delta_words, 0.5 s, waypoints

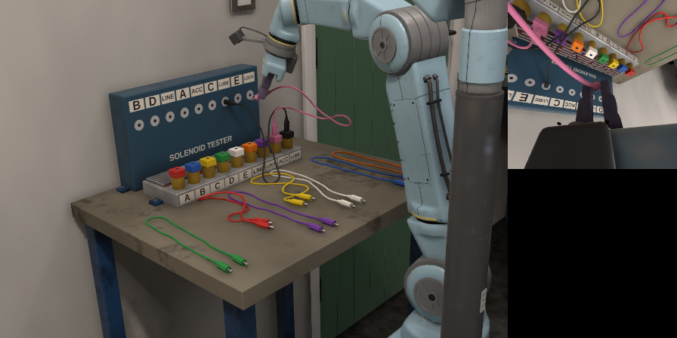R 5 290 1276, -38 91 14, -5 13 -99, 11. Camera 504, -2 34 94, 100 5 0

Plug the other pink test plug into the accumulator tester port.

R left 85 down 21 away 57 tipaway 2 cw 36 tipleft 21 close 11
